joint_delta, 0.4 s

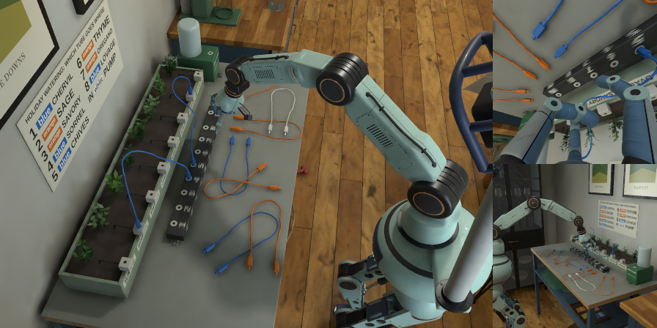R joints 27 43 69 6 42 -53, 610 -317 954, 28 -13 -95, 89 39 21, 61, tips 0 26 109, 39 22 147, -39 23 146. Torso joints 275. Base. Camera 342 780 2072, 11 -63 -77, -98 -17 1

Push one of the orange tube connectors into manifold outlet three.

R391500537236666584501t500500499i500500500m500500500
